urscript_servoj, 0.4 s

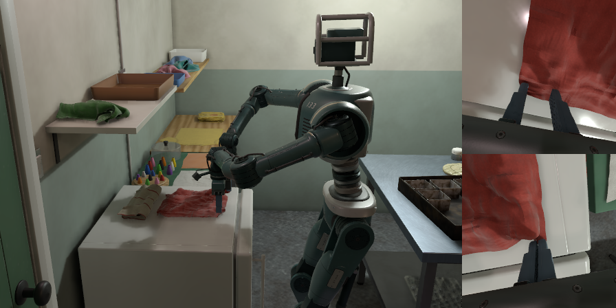R joints 87 41 -116 105 80 -63 65, 420 -180 29, 0 1 -100, 2 -100 -1, 1. L joints 69 16 -90 87 70 -84 74, 443 22 34, 0 0 -100, 4 -100 0, 33. Torso joints 469. Base. Camera 291 1581 773, 6 -95 -32, -100 -7 0
servoj([1.5233, 0.7160, -2.0276, 1.8268, 1.4004, -1.1009, 1.1368]) # right
rq_move(252) # right
servoj([1.1972, 0.2869, -1.5633, 1.5179, 1.2164, -1.4609, 1.2888]) # left
rq_move(179) # left
set_torso([0.469])
set_base([0.000, 0.000, 0.0000])

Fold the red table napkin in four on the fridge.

servoj([1.5231, 0.7160, -2.0277, 1.8267, 1.4001, -1.1007, 1.1376]) # right
rq_move(255) # right
servoj([1.1988, 0.2892, -1.5995, 1.5196, 1.2234, -1.4257, 1.0268]) # left
rq_move(186) # left
set_base([0.000, 0.000, -0.0002])
